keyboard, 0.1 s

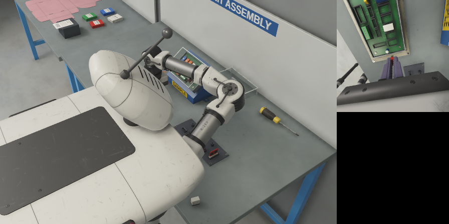R -70 938 1098, 1 100 -1, 85 0 53, 6. Base. Camera 1044, -1 68 74, 100 1 0

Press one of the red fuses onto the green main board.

> a19 w19 x6
